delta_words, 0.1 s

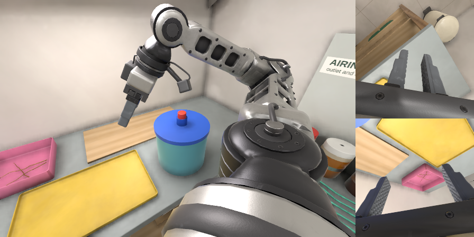R -120 186 317, -50 87 2, -3 0 -100, 80. L -456 220 -153, -23 97 7, -93 -24 28, 22. Base. Head -62 33. Camera 1307, 0 55 84, 100 0 0

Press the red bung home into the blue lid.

done
